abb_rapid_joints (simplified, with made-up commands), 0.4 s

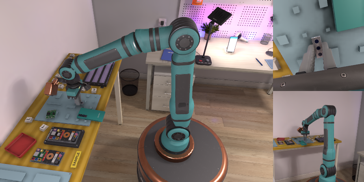R joints -14 1 114 0 64 3, 619 144 24, 1 0 -100, -19 98 0, 16. Camera 63 769 809, 24 -70 -67, -95 -32 0
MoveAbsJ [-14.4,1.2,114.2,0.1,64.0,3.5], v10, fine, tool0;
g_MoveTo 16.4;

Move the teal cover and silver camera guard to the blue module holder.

MoveAbsJ [-14.4,1.5,114.9,0.1,63.0,3.5], v20, fine, tool0;
g_MoveTo 0.0;
